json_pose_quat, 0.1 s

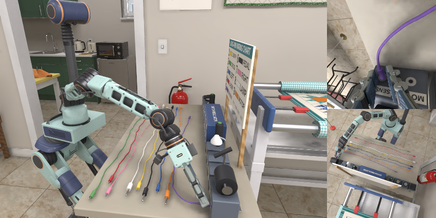R 817 -292 49, 58 -22 -78, -25 87 -43, 21. Base. Camera 918 -838 548, -37 86 -35, 92 39 0
{"arm": {"position": [0.817, -0.292, 0.049], "rotation": [0.277, -0.187, 0.926, -0.176], "gripper": 0.021}, "base": [0.000, 0.000, 0.000]}

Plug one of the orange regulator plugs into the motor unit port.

{"arm": {"position": [0.807, -0.289, 0.062], "rotation": [0.276, -0.158, 0.931, -0.177]}}
